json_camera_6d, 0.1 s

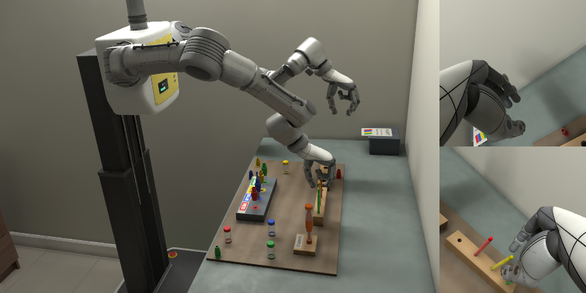R 306 113 1285, 9 90 42, 99 -3 -15, 13, tips 15 31 134, 16 73 135, 7 47 80, -11 43 71. L 421 -124 1448, 10 90 42, -95 -3 30, 30, tips 15 -28 134, 26 -73 135, 7 -74 135, -11 -44 71. Camera 793, -10 -90 -42
{"right": {"position": [0.306, 0.113, 1.285], "rotation": [0.118, -0.428, 0.896, 0.989, -0.035, -0.147], "gripper": 0.013, "thumb": [0.015, 0.031, 0.134], "index": [0.016, 0.073, 0.135], "middle": [0.007, 0.047, 0.080], "ring": [-0.011, 0.043, 0.071]}, "left": {"position": [0.421, -0.124, 1.448], "rotation": [-0.280, 0.429, -0.859, -0.955, -0.030, 0.296], "gripper": 0.030, "thumb": [0.015, -0.028, 0.134], "index": [0.026, -0.073, 0.135], "middle": [0.007, -0.074, 0.135], "ring": [-0.011, -0.044, 0.071]}}

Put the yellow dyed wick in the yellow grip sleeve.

{"right": {"position": [0.307, 0.119, 1.288], "rotation": [0.119, -0.427, 0.896, 0.988, -0.037, -0.149], "gripper": 0.009, "thumb": [0.016, 0.033, 0.134], "index": [0.016, 0.070, 0.135], "middle": [0.007, 0.047, 0.079], "ring": [-0.011, 0.043, 0.070]}, "left": {"position": [0.421, -0.124, 1.448], "rotation": [-0.280, 0.430, -0.859, -0.955, -0.030, 0.296], "gripper": 0.029, "thumb": [0.015, -0.028, 0.134], "index": [0.026, -0.073, 0.135], "middle": [0.007, -0.073, 0.135], "ring": [-0.011, -0.043, 0.071]}}
